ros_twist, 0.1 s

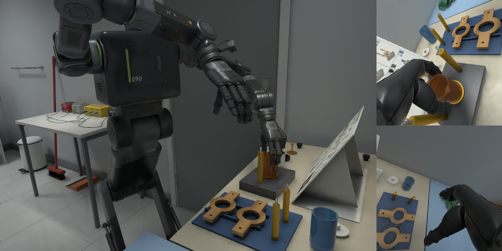R 433 55 345, 0 0 -100, 100 0 0, 96, tips 15 -12 123, 21 106 124, 4 106 125, -13 107 122, -28 104 102. L 327 349 109, 0 1 -100, -89 46 1, 69, tips 15 -4 124, 24 -88 125, 6 -89 125, -10 -41 59, -22 -40 54. Base. Camera 924 -411 503, -80 54 -27, 57 82 -5

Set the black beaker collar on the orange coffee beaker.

right_twist: {linear: {x: 0.000, y: 0.000, z: 0.000}, angular: {x: 0.00, y: 0.00, z: 0.00}}
right_gripper: {position: 0.096}
right_thumb: {thumb_x: 0.000, thumb_y: 0.000, thumb_z: 0.000}
right_index: {index_x: 0.000, index_y: 0.000, index_z: 0.000}
right_middle: {middle_x: 0.000, middle_y: 0.000, middle_z: 0.000}
right_ring: {ring_x: 0.000, ring_y: 0.000, ring_z: 0.000}
right_little: {little_x: 0.000, little_y: 0.000, little_z: 0.000}
left_twist: {linear: {x: 0.001, y: -0.002, z: 0.019}, angular: {x: 0.00, y: 0.00, z: 0.00}}
left_gripper: {position: 0.071}
left_thumb: {thumb_x: 0.000, thumb_y: 0.000, thumb_z: 0.000}
left_index: {index_x: 0.000, index_y: 0.000, index_z: 0.000}
left_middle: {middle_x: 0.000, middle_y: 0.000, middle_z: 0.000}
left_ring: {ring_x: 0.000, ring_y: -0.008, ring_z: 0.016}
left_little: {little_x: 0.000, little_y: 0.000, little_z: 0.000}
cmd_vel: {linear: {x: 0.000, y: 0.000}, angular: {z: 0.00}}
